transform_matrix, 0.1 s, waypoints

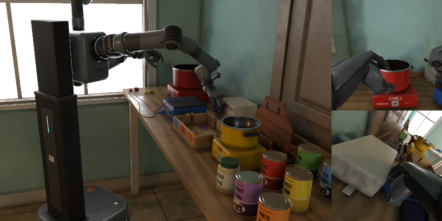R 470 -584 42, 12 -11 -99, -53 -85 3, 35, tips 15 20 123, 26 72 125, 6 71 125, -13 42 61. L 507 -132 228, 15 -75 -65, -86 23 -46, 24, tips 16 -18 124, 26 -74 125, 6 -43 75, -13 -40 66. Base. Camera -988 -1452 574, 73 61 -31, 65 -76 1
right matrix: 0.841 -0.529 0.118 0.470 -0.519 -0.848 -0.108 -0.584 0.157 0.029 -0.987 0.042; gripper: 0.035; thumb: 0.015 0.020 0.123; index: 0.026 0.072 0.125; middle: 0.006 0.071 0.125; ring: -0.013 0.042 0.061
left matrix: -0.490 -0.859 0.146 0.507 -0.623 0.228 -0.749 -0.132 0.610 -0.458 -0.647 0.228; gripper: 0.024; thumb: 0.016 -0.018 0.124; index: 0.026 -0.074 0.125; middle: 0.006 -0.043 0.075; ring: -0.013 -0.040 0.066
base: 0.000 0.000 0.000

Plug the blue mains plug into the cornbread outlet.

right matrix: 0.840 -0.529 0.118 0.469 -0.519 -0.848 -0.108 -0.583 0.157 0.029 -0.987 0.042; gripper: 0.033; thumb: 0.016 0.021 0.123; middle: 0.006 0.072 0.124; ring: -0.013 0.041 0.066
left matrix: -0.490 -0.859 0.146 0.508 -0.622 0.228 -0.749 -0.132 0.610 -0.458 -0.646 0.228; gripper: 0.025; thumb: 0.016 -0.018 0.123; ring: -0.013 -0.040 0.067
